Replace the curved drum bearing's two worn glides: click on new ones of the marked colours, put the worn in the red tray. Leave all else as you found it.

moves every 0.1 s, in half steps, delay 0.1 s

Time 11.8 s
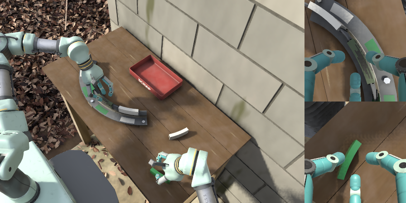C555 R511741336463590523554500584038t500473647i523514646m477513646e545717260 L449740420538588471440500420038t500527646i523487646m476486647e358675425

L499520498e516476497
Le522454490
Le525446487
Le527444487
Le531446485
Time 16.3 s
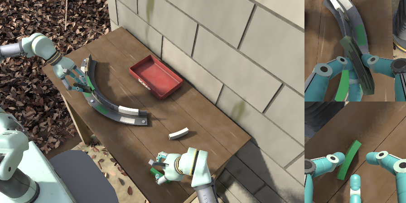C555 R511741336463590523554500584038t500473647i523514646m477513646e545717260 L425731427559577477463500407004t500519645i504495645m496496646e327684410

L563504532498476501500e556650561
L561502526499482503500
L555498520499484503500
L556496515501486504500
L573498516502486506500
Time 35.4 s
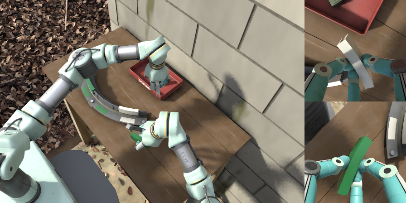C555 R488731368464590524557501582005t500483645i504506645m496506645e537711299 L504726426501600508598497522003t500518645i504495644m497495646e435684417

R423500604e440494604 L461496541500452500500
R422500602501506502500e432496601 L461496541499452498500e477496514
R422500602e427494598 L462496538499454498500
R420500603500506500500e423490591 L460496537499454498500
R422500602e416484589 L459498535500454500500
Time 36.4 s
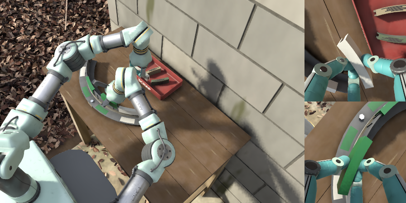C555 R454733414465590525563502578005t500483645i504506645m496506645e500705339 L486726444498600506558496582004t500518645i504495644m497495646e421684425

R469528540e455498523 L457496529500454500500e478500510
R490524514 L459496528500452500500e475500508
R498510501 L458496527500452500500e473498509
L458496527499452498500
R499496496 L454496526499454498500
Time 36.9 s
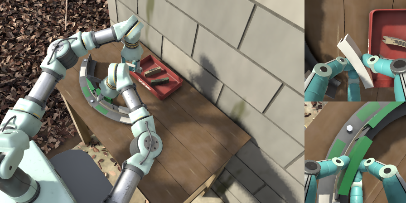C555 R450738420465590526564502577005t500483645i504506645m496506645e495704341 L477726451496600505525497597003t500518645i503495644m498495646e413683428

L454498526499454498500
L453498524500454500500e471500508
L454498522500452500500e473498507
L454496522500452500500
L454498520500454500500
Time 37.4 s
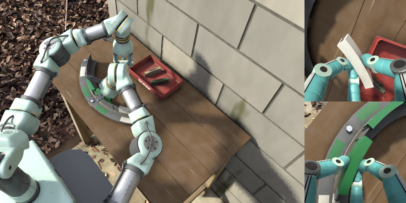C555 R450738420465590526564502577005t500483645i504506645m496506645e495705341 L467726457496600503488497599003t500518645i504495644m498495646e405684430

L452500520500454500500
L453500518498454501500
L453502518497452499500e470502506
L453502516497452499500
L453502516500452500500
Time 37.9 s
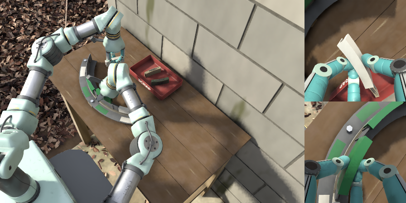C555 R450738420465590526564502577005t500483645i504506645m496506645e495704341 L457727462496600500454498589003t500518645i504495644m497495646e397684431

L452502514498454501500
L454502513498454501500
L452504514498454501500
L452504514498452501500e469506502
L451504512498452501500
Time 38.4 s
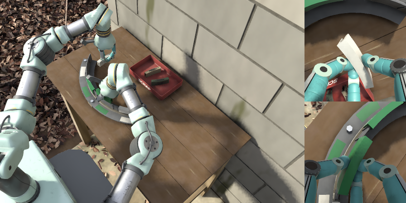C555 R450738420465590526564502577005t500483645i504506645m496506645e495705341 L446728465496600497425499566003t500518645i504495644m497495646e389686432

L453504511498452501500
L453504511498454501500
L453506511498454501500
L451506510498454501500
L451506510498454501500
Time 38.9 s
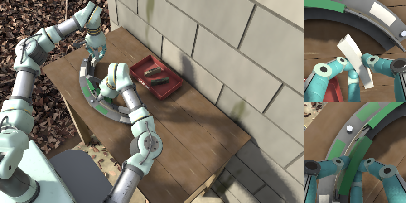C555 R450738420465590526564502577005t500483645i504506645m496506645e495705341 L436730469497600494406500535003t500518645i504495644m497495646e381688433

L451506510498452501500
L453508510498452501500
L452510508498452501500e470508499
L454514507498456501500e470510497
L464524506498466501500e476516497
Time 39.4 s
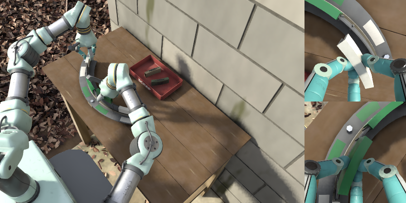C555 R450738420465590526564502577005t500483645i504506645m496506645e495704341 L425733471500600492400500499003t500518645i504495644m497495646e372691432

L478534503498480501500
L491528499500490500500
hold
hold
hold
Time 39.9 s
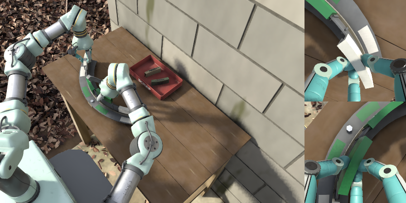C555 R450738420465590526564502577005t500483645i504506645m496506645e495705341 L422738472500600491401500489004t500518645i504495644m497495646e369694432

hold
hold
L501496496
L503496495
L504494492
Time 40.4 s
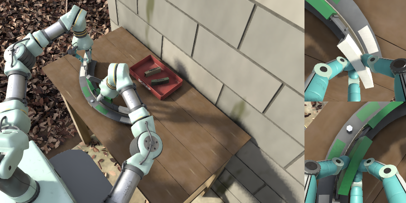C555 R450738420465590526564502577005t500483645i504506645m496506645e495705341 L422738472500600492401500490003t500518645i503495644m498495646e369694432

hold
L501496496
hold
hold
R498500494506498500500 L498498494505502496500
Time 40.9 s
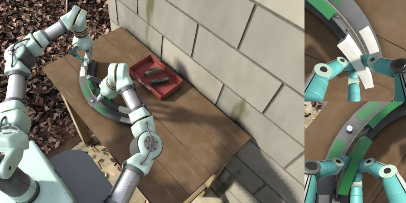C555 R450738420465590526564502577005t500483645i504506645m496506645e495705341 L423738472500600492401500490003t500518645i503495644m498495646e369694432

R499502490512494498500 L495500491511504494500
R499504490 L495502491511504494500
R499506492 L496504493
R499508496 L501506496
R499512498501500502500 L499510498
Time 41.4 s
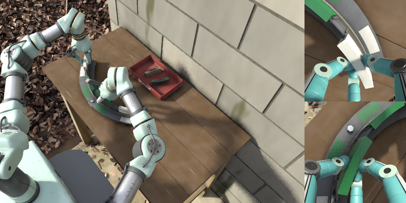C555 R450739419465589530562497579005t500483645i504506645m496506645e498708340 L422739471503600497400503492003t500518645i504495644m497495646e365696431

R499520498 L499520498
R501532496 L499530498
R501540496 L499538496
R499544496 L499542496
R499544498 L499542498
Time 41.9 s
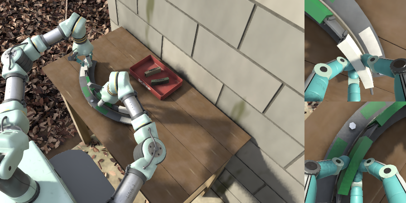C555 R450747419465589530562498579005t500483645i504506645m496506645e498713339 L422746471503600497400503492003t500518645i504495644m497495646e364700431

R499538496 L499538498
R499538498 L499538498
hold
Rt500539468 Li459526441
Rm541472440
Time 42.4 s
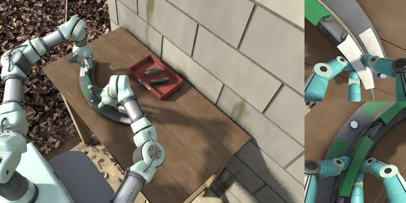C555 R450748419464588532562497579006t500484643i505507645m497507644e498714339 L422747471504600498400504492003t500519644i503496644m498496645e365701431

Lm542527436
R500530500 L499530498
R500512500 L497512499
R500494500 L497494499
R500490500 L497490499
R499490498m541472440 Lm543527435
Rt500541467i458473439
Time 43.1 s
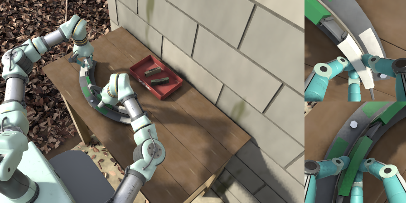C555 R450747419465589530562498578005t500483644i505506645m496506644e498713339 L422747471503600496400503492003t500519644i504496644m498496645e365700431

hold
L499492496502500499500
hold
hold
R499494496t500540468i458473440m541473441 L499494498t500465477i464522459m538524455
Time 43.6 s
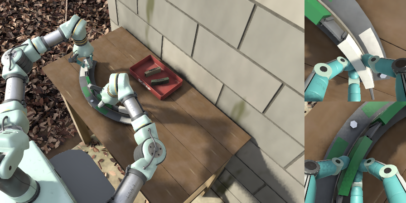C555 R450747419465589530562498579005t500483644i505506645m496506645e498712339 L422747471504600497400503492003t500519644i504496644m497496646e364700431

R499496496t500532479i466478460m533478461 L499496498t500487494i485509489m516510488
Rt500510495i492492489m507492490 Lt500501500i500499500m500499500
R499498498t500493502i516506501m484506501 L499498498t500502500i501499500m498499500
Rt500490503i519507502m481507502 Lt500503500i502499500m497499500
R499494496t500489503i518507504m482507504 L499496496t500503499i503499499m497500499
R499476496t500493501i511505502m488505502 L499478496t500512501i515493501m485494500
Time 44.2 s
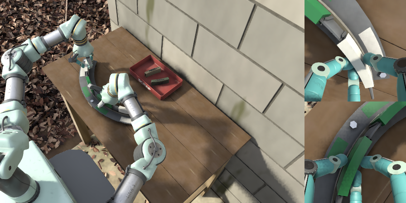C555 R450747419465589530562498579032t500474647i520512646m480512646e498713339 L422747471504600497400503492011t500523645i506493645m494493647e364700431

R500452494t500499500i504502501m496502501e494476506 L498454494i516493501m484493499
R501418483e501456504 L495416485t500506502i514494502m483493500
R500392468t500497500i504502500m497502500e510440499 L492392469t500502501i509496501
R502388438t500488500i511506500m489506500e535440484 L484388438t500509501i512494501m487494501
R502402413t500480500i517510500m483510500e547454472 L476404415t500518500i518490500m484491500
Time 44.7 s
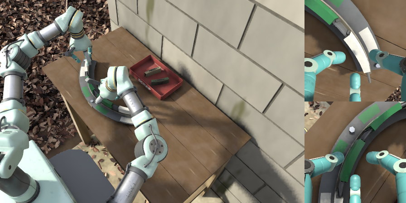C555 R450730415465589530562498579047t500468647i527515647m473516647e501703338 L421730467504600497400503492045t500534647i524485647m474485646e363692430

R502430411 L476430415i517491500m484491500
R502454430 L482454432t500508500e471480489
R501476460 L489476461t500501500e487482494
hold
hold
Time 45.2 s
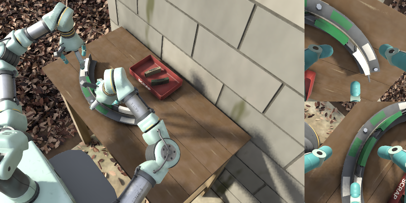C555 R450720401465589530562498579079t500452647i541524647m459524647e509699333 L417721454503600497400503492079t500549647i541476647m459476646e356688428

hold
hold
hold
hold
hold
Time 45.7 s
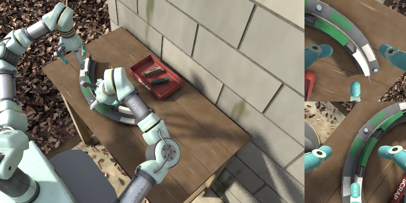C555 R450720401465589530562498579079t500452647i541524647m459524647e509699333 L417720454503600497400503492079t500548647i541476647m459476646e356688428

hold
hold
hold
hold
hold
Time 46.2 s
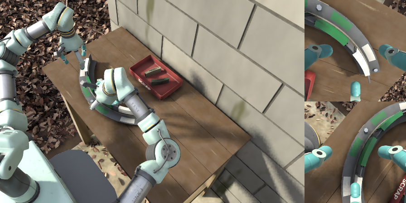C555 R450720402465589530562498579079t500452647i541524647m459524647e509699333 L417721454503600497400503492079t500548647i541476647m459476646e356688428

done
